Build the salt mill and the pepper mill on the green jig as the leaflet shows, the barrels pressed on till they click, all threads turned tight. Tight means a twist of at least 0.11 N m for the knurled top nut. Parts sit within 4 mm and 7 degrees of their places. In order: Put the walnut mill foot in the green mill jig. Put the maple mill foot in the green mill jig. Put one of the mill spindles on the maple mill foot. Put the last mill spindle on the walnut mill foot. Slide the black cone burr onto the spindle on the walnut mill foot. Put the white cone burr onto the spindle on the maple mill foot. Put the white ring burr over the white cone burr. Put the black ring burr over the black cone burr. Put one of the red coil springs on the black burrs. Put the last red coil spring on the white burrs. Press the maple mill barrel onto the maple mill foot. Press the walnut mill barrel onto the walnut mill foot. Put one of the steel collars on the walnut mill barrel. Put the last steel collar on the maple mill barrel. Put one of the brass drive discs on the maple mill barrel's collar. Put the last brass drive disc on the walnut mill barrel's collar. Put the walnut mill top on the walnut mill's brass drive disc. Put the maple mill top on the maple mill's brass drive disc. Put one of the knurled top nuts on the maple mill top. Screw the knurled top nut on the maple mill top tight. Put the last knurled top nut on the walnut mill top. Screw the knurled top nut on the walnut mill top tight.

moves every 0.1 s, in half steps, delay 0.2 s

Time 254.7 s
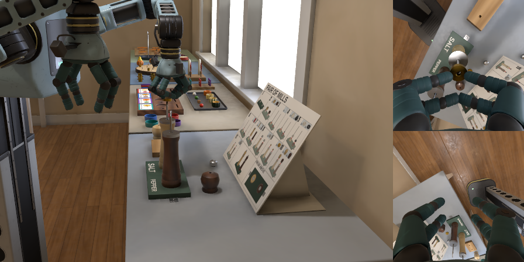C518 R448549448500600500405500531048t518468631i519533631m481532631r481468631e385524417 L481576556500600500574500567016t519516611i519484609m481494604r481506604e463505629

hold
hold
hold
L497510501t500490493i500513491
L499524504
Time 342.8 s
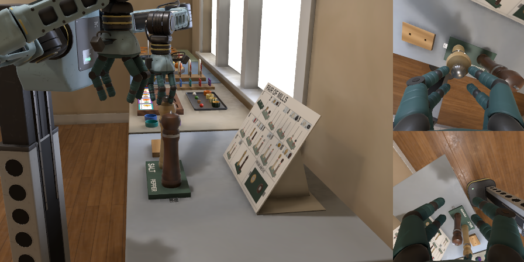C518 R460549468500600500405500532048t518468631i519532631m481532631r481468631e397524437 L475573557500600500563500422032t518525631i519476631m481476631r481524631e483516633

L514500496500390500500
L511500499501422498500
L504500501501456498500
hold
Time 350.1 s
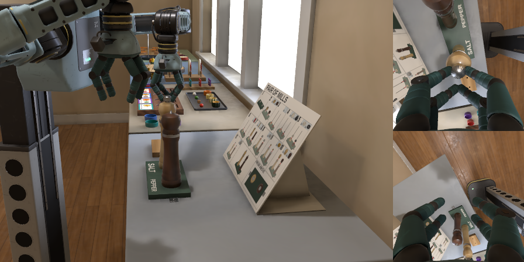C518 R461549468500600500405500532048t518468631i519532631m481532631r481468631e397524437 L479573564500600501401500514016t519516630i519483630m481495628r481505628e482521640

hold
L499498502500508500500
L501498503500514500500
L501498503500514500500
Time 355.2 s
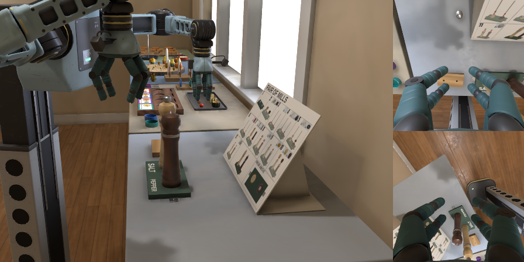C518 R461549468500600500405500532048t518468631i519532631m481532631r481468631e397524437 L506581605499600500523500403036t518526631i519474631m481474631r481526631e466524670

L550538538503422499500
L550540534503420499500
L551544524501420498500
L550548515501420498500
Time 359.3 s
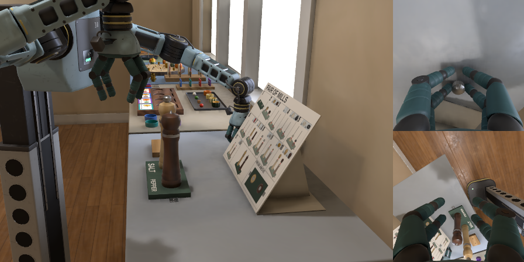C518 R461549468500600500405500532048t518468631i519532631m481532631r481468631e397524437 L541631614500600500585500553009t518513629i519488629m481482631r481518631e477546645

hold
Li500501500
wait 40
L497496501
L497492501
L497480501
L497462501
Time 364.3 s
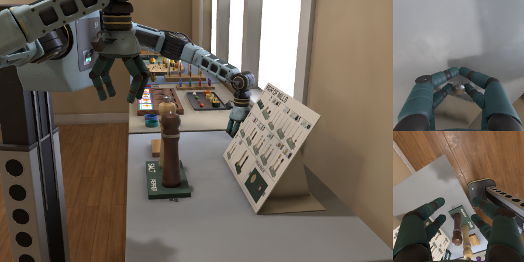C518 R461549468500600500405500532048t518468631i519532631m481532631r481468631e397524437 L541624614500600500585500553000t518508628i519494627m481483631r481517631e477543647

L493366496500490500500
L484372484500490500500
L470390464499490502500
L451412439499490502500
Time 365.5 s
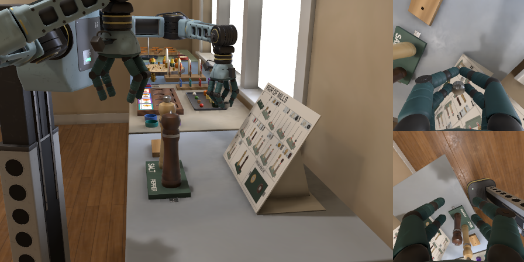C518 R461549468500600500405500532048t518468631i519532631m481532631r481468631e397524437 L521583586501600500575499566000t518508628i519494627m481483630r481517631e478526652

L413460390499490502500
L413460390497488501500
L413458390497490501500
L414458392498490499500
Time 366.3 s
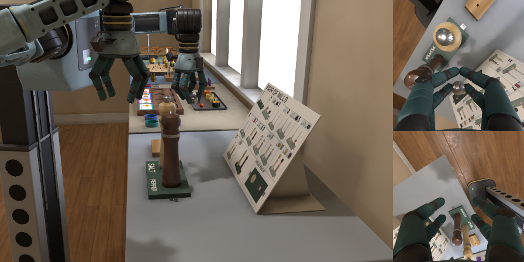C518 R460549468500600500405500532048t518468631i519532631m481532631r481468631e397524437 L492569547501600501566499575000t518508628i519494627m481483630r481517631e484519623

L432484420497492501500
L450500443
L469512466498496499500
L484518484
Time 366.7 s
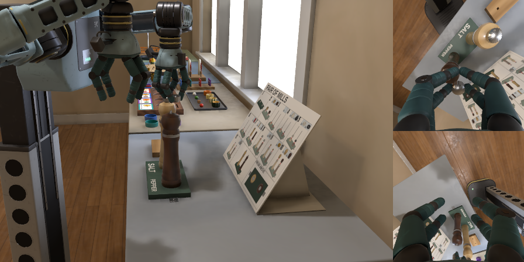C518 R460549467500600500405500532048t518468631i519532631m481532631r481468631e397523437 L482566534500600500562500578000t518508628i519494627m481483630r481517631e483517612

L493514496
hold
hold
hold
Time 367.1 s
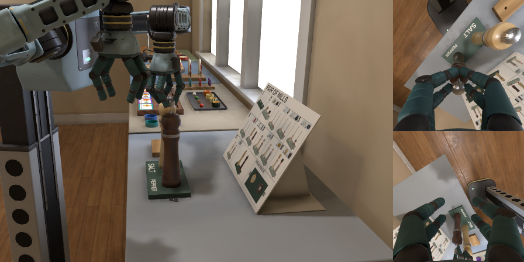C518 R461549468500600500405500532048t518468631i519532631m481532631r481468631e397523437 L479568531500600500561500579000t518508628i519494627m481483630r481517631e483518607

hold
L499502502t500498499i500504498m500516494r500484493
L499504502r500483493
L499508502m500517493
L497510503t500503501i500495502m500508497r500492497
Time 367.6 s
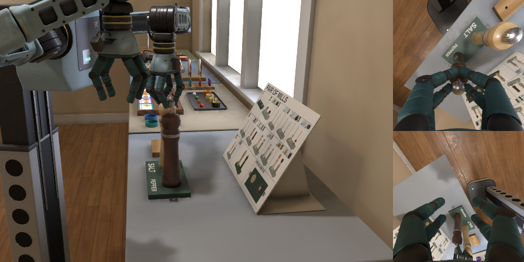C518 R460549467500600500405500532048t518468631i519532631m481532631r481468631e397523437 L479569531500600500561500579000t518508628i519494626m481483630r481517631e483518607

L497512503t500506502i500491503m500503499r500497499
L497512503i500491503
L499512502t501500500i500500501m500510497r500490497
L499510502t500493497i500510496m500517493r500483493
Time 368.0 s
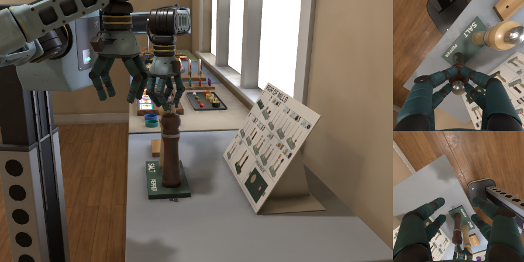C518 R460549467500600500405500532048t518468631i519532631m481532631r481468631e397523437 L479570531500600500561500579006t518512629i519490628m481482631r481518631e483519607

L499508502i500511495m500518493r500482493
Lt500495498i500508496r500483493
Li500504498
Lt500504502i500495502m500508498r500492498
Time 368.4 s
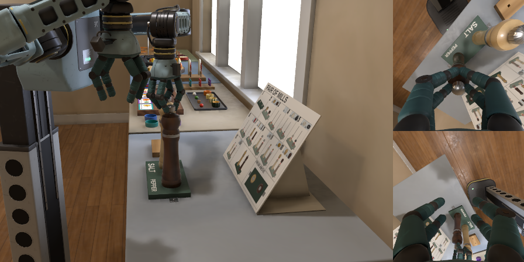C518 R460549468500600500405500532048t518468631i519532631m481532631r481468631e397523437 L479572530500600500561500579000t518508627i519495626m481483630r481517630e483520607

L499498502t500507503i500491504m500503499r500497499
hold
Li500494502r500496499
L497500503t500501500m500504499
L497500503i500499500
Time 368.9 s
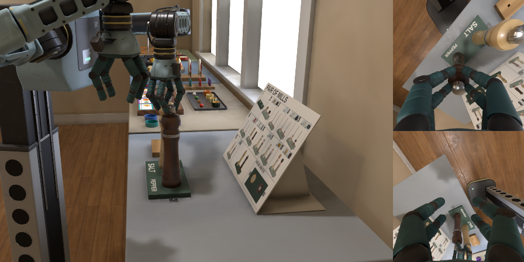C518 R460549468500600500405500532048t518468631i519532631m481532631r481468631e397523437 L479572530500600500561500579010t519514630i519487630m481482631r481518631e483520607

hold
Lt500496498i500507497m500511496r500489496
L499500504500508500500t500491496i500513494m500518493r500482493
L500500506500528500500t500491496i500513494m500519492r500481492
L506500508500556500500t500494498i500509496m500518493
L511500512500592500500t500498500i500504499m500517493r500482493
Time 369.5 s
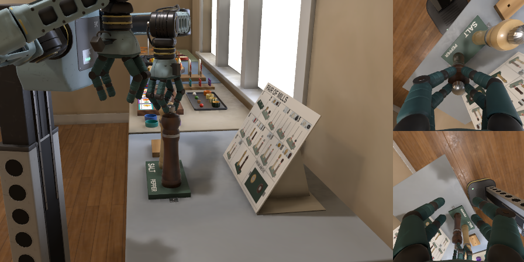C518 R460549468500600500405500532048t518468631i519532631m481532631r481468631e397523437 L479572530500600500562500578003t519510628i519491628m481483630r481517630e483520607

L515500512500622500500t500504502i500494503m500507498r500492498
L518500510500640500500t500507503i500490504m500503500r500497500
L520500505500646500500t500506502i500492503m500504499r500496499
L521500501500648500500t500498500i500502499m500512496r500488496
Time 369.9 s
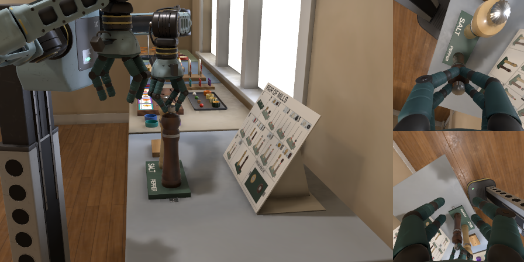C518 R460549468500600500405500532048t518468631i519532631m481532631r481468631e397523437 L481572532500600500589500545000t519508628i519494627m481483630r481517630e483520609

L520500496500648500500t500491496i500513494m500519492r500480492
L520500492501650498500r500481492
L517500489501650498500i500508496
L512500485501650498500t500501501i500499501m500512496r500487496
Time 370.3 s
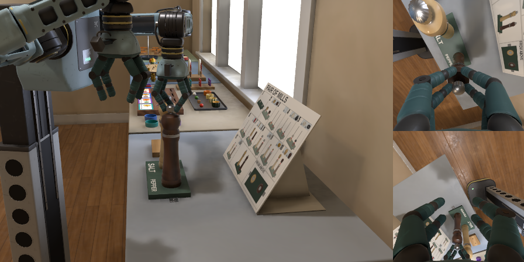C518 R460549468500600500405500532048t518468631i519532631m481532631r481468631e397523437 L485572532499600500594500465001t519509629i519492628m481483631r481517631e483521609

L508500482500650500500t500507503i500490504m500503499r500497499
L503500480498650499500
L499500478498650499500t500502500i500497501m500508497r500492497
L494500479498650499500t500494497i500508496m500516494r500484494
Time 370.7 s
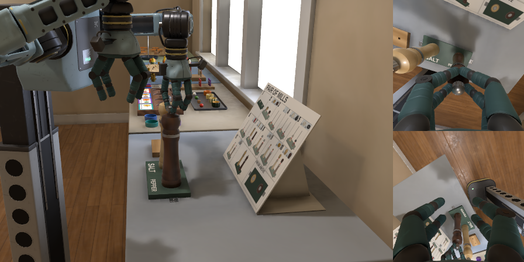C518 R460549468500600500405500532048t518468631i519532631m481532631r481468631e397523437 L487572529500600501537501407000t519509629i519493627m481482631r481517631e482521606

L489500482500650500500t500491496i500513494m500519492r500481492
L484500484500650500500
L481500487498650499500t500498499i500505498m500518493r500483493
L478500490498650499500t500505502i500494502m500508498r500493498
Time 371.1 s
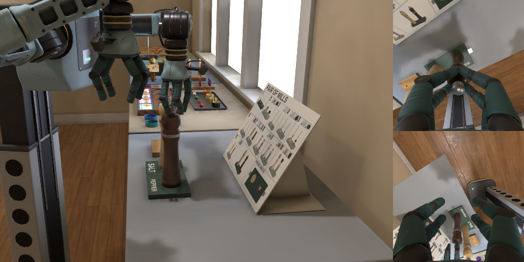C518 R461549468500600500405500532048t518468631i519532631m481532631r481468631e397523437 L487572526500600500455500410000t519508627i519494626m481483630r481517630e481521602

L477500494498648499500t500507503i500491504m500503499r500497499
L475500498500648500500i500492503m500504499r500496499
L476500502500650500500t500498499i500502499m500512496r500488496
L476500509500650500500t500491496i500512494m500519492r500481492
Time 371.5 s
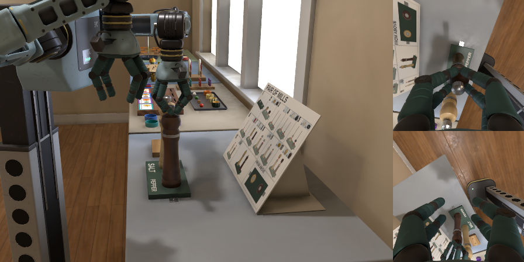C518 R460549468500600500405500532048t518468631i519532631m481532631r481468631e397523437 L484572523500600500404500473004t519511629i519491628m481482631r481517631e481521600

L478500514500650500500
L482500517500648500500i500508497
L485500520500642500500t500501501i500499501m500513496r500488496
L487500519500622500500t500507503i500490504m500503499r500497499
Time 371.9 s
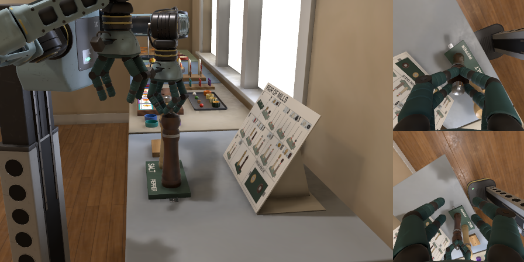C518 R460549467500600500405500532048t518468631i519532631m481532631r481468631e397523437 L480572524500600500416500554000t519507627i519495626m481483630r481517630e481521601

L492500516500594500500
L494500511502556501500t500502501i500497501m500508498r500492498
L498500506502528501500t500494497i500508496m500516494r500484494
Lt500491496i500513494m500519492r500481492
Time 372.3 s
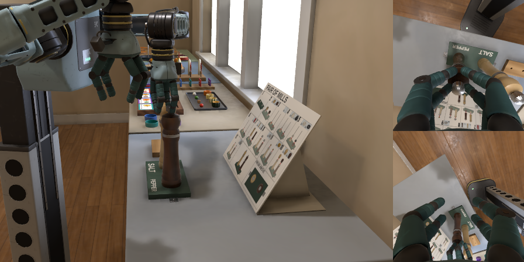C518 R460549468500600500405500532048t518468631i519532631m481532631r481468631e397523437 L478572526501600499471501596008t519512629i519489629m481482631r481518631e482522603

hold
Lt500498499i500505498m500517493r500483493
Lt500504502i500494503m500507498r500493498
Lt500507503i500490504m500503499r500497499
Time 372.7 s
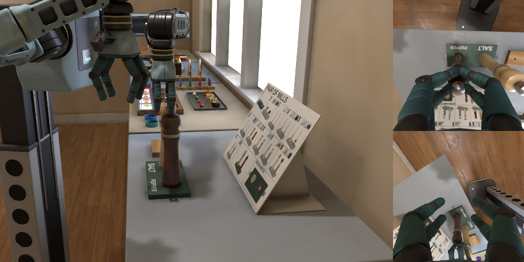C518 R460549467500600500405500532048t518468631i519532631m481532631r481468631e397523437 L478572527500600500483500599000t519507627i519495626m481483630r481517630e482522603

Lt500507503
Lt500508502i500491503m500499500r500500499
Lt500509501i500490502m500496500r500504500
Lt500509501i500490502m500494501r500506501
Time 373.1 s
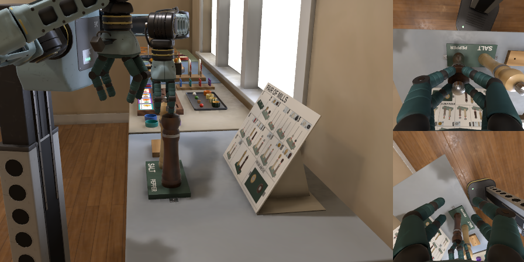C518 R460549468500600500405500532048t518468631i519532631m481532631r481468631e397523437 L478572527500600500483500599011t519514630i519487629m481482630r481518631e482522603

Li500493501r500506501
Lr500503500
hold
hold
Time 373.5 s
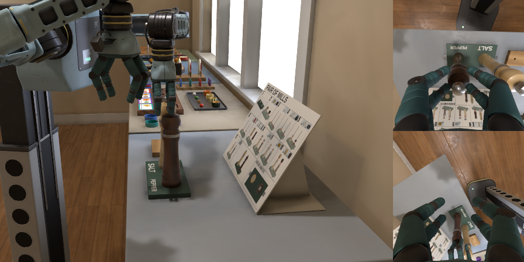C518 R461549467500600500405500532048t518468631i519532631m481532631r481468631e397523437 L478572527500600500483500599030t519524631i519477631m481477631r481523631e482522603

L497498501500488500500
L499498497500466500500
L501498492498434499500
L506498487498398499500
L509498486498370499500
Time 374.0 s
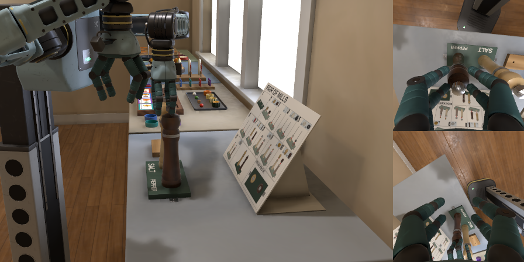C518 R460549468500600500405500532048t518468631i519532631m481532631r481468631e397523437 L478572526500600500473500596032t519524631i519476631m481476631r481524631e482522603

L513498486500354500500
L517498489500348500500e494502485
L521498494500346500500e496502492
L522498499498346499500e499502497
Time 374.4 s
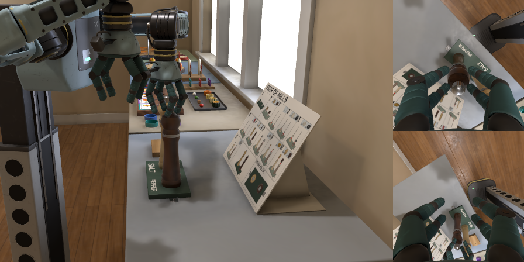C518 R460549467500600500405500532048t518468631i519532631m481532631r481468631e397524437 L481572524500600500411500546032t519524631i519476631m481476631r481524631e481521600

L521498505498346499500e501502503
L520498509500346500500e501500503
L519498513500346500500e502500505
L515498518501346498500e504500514
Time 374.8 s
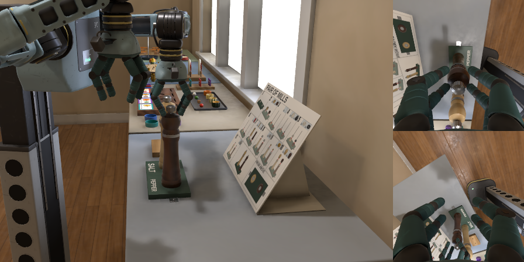C518 R461549467500600500405500532048t518468631i519532631m481532631r481468631e398524437 L484572523500600500404500473032t519524631i519476631m481476631r481524631e481521600

L514498522501346498500
L509500524500346500500
L504500527500344500500
L497500527500344500500
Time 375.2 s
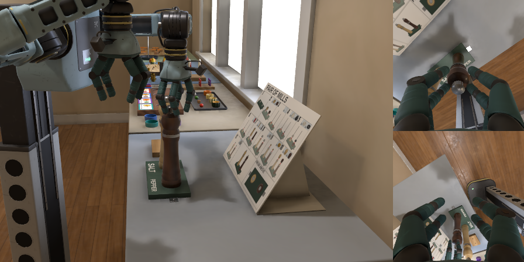C518 R460549467500600500405500532048t518468631i519532631m481532631r481468631e397524437 L487572526500600500458500409032t519524631i519476631m481476631r481524631e481521602

L493498527500346500500
L488498523500346500500
L484498522500346500500
L479498518500344500500
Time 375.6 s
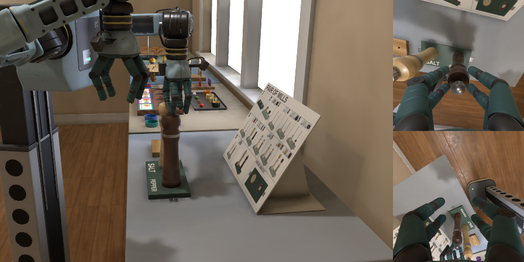C518 R461549468500600500405500532048t518468631i519532631m481532631r481468631e397524437 L487572530500600500543500410032t519524631i519476631m481476631r481524631e483521606

L476498513500344500500
L474500508500344500500
L475500504499346502500
L475500500499346502500
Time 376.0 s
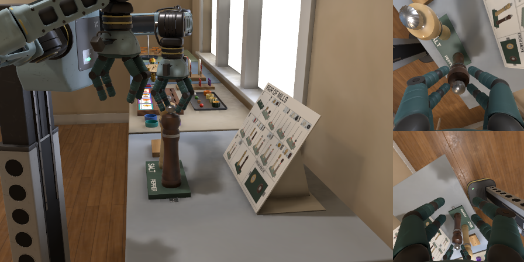C518 R460549468500600500405500532048t518468631i519532631m481532631r481468631e397524437 L484572532501600500597499474032t519524631i519476631m481476631r481524631e483520609

L477498494499346502500
L480498491500356500500
L482498490500378500500
L488500492500412500500
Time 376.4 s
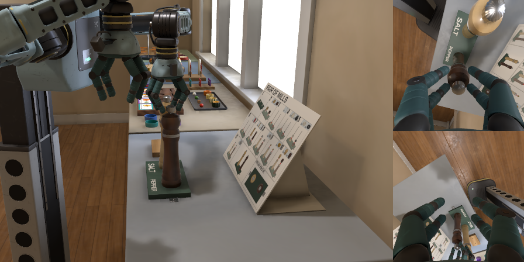C518 R461549468500600500405500532048t518468631i519532631m481532631r481468631e397524437 L480572531500600500576500565032t519524631i519476631m481476631r481524631e483519608

L493500496499448502500
hold
hold
hold
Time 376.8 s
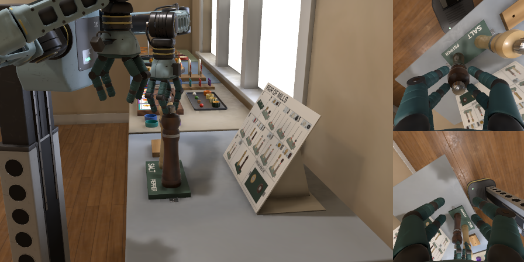C518 R460549467500600500405500532048t518468631i519532631m481532631r481468631e397524437 L479572530500600500547500588032t519524631i519476631m481476631r481524631e483519607

hold
L497498503
L496498505
L494498506
L491498508
hold
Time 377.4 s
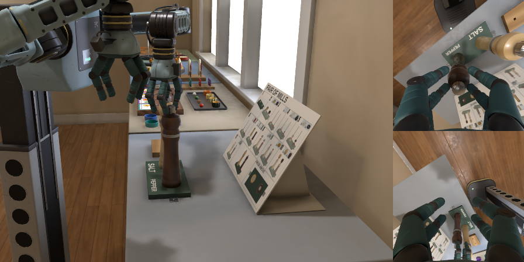C518 R460549467500600500405500532048t518468631i519532631m481532631r481468631e397524437 L479572530500600500545500589032t519524631i519476631m481476631r481524631e483519607

L494500506
hold
hold
hold
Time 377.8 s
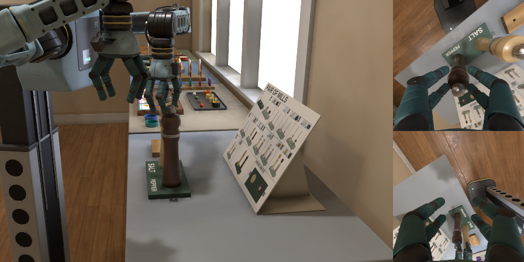C518 R460549468500600500405500532048t518468631i519532631m481532631r481468631e397524437 L478572530500600500545500589032t519524631i519476631m481476631r481524631e483519607

L500498500
L503498499
L505498498
hold
L503500499
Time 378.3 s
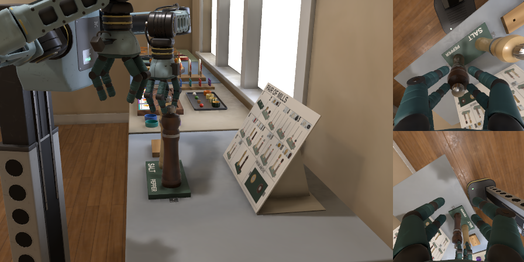C518 R460549468500600500405500532048t518468631i519532631m481532631r481468631e397524437 L478572530500600500545500589032t519524631i519476631m481476631r481524631e483519607

hold
L499500502
hold
hold
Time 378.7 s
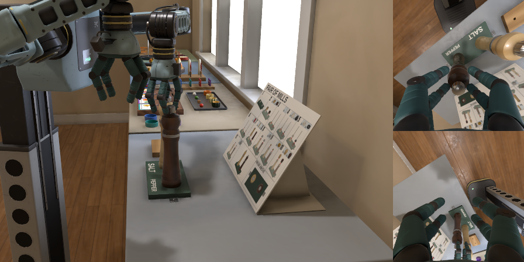C518 R460549468500600500405500532048t518468631i519532631m481532631r481468631e397524437 L479572530500600500545500589032t519524631i519476631m481476631r481524631e483519607

Lt500489500i500511500m500511500r500489501
Lt500496499i500506498m500506498r500496499
Lt500496500i500504500m500505500r500497500
Lt500498499i500502499m500503499r500497499
Lt500493498i500509497m500510497r500489497
Lt500488496i500517494m500517494r500482494
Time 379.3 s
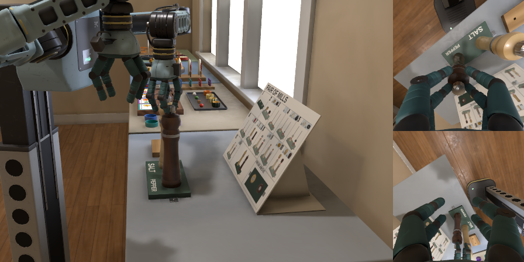C518 R461549467500600500405500532048t518468631i519532631m481532631r481468631e397524437 L479572530500600500545500589020t519518631i519482631m481481631r481519631e483519607

Lt500488496i500518493m500520492r500480492
Lt500493497i500512495
Li500506497
Lt500502501i500497501m500510496r500490496
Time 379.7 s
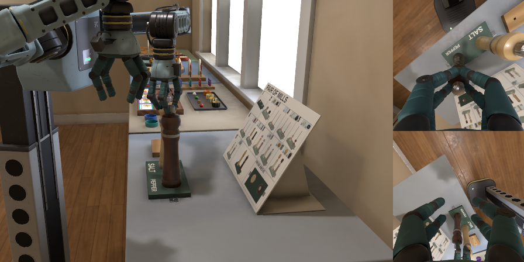C518 R461549468500600500405500532048t518468631i519532631m481532631r481468631e397524437 L479572530500600500545500589000t519508628i519495627m481483631r481517631e483519607

Lt500506503i500492504m500504499r500496499
Lt500506502i500492503
Lt500502501i500497501m500508498r500492498
Lt500495497i500507496m500515494r500485494
Lt500491496i500513494m500520492r500480492
hold
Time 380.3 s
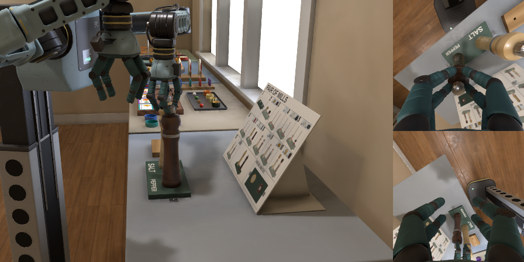C518 R460549468500600500405500532048t518468631i519532631m481532631r481468631e397524437 L479572530500600500545500589007t519513630i519489629m481482631r481518631e483519607

Li500507497m500519492
Lt500502501i500497501m500510496r500490496
Lt500506503i500491504m500504499r500496499
hold
Lt500502501i500497502m500508498r500492498
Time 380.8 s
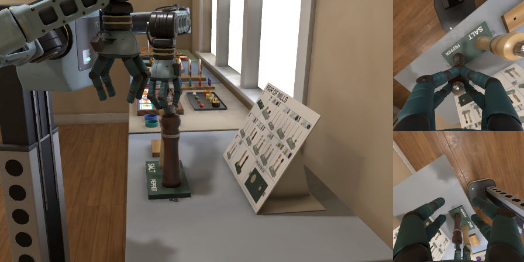C518 R460549468500600500405500532048t518468631i519532631m481532631r481468631e397524437 L479572530500600500545500589000t519509628i519494627m481483631r481517631e483519607

Lt500495497i500508496m500515494r500485494
Lt500491496i500513494m500520492r500480492
hold
Lm500519492r500481492
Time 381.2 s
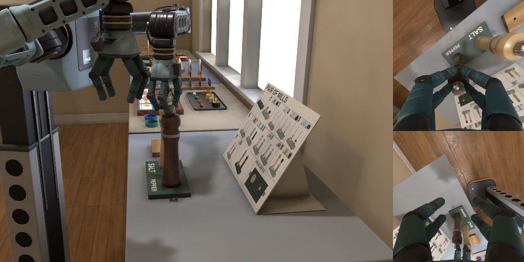C518 R460549468500600500405500532048t518468631i519532631m481532631r481468631e397524437 L479572530500600500545500589001t519510628i519493628m481483631r481517631e483519607

Lt500502501i500497501m500510496r500490496
Lt500506503i500492504m500504499r500496499
Li500492503
Lt500502501i500497501m500508498r500493498
Lt500495497i500507496m500515494r500485494
Lt500491496i500513494m500520492r500480492
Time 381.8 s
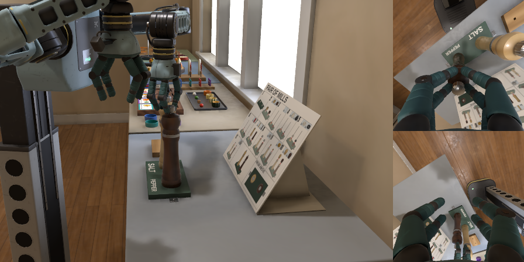C518 R460549468500600500405500532048t518468631i519532631m481532631r481468631e397524437 L479572530500600500545500589006t519512630i519490629m481482631r481518631e483519607

hold
Lt500496499i500507497m500519492r500481492
Lt500502501i500497501m500510496r500490496
Lt500506502i500492503m500504498r500496498
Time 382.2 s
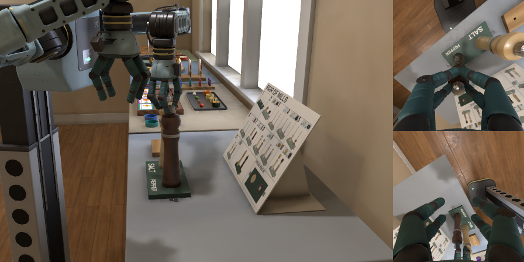C518 R461549468500600500405500532048t518468631i519532631m481532631r481468631e397524437 L479572530500600500545500589000t519508628i519496626m481483631r481517631e483519607

Li500492503r500496499
Lt500502501i500497502m500508498r500492498
Lt500495498i500507497m500515494r500485494
Lt500491496i500513494m500520492r500480492
Lt500493497
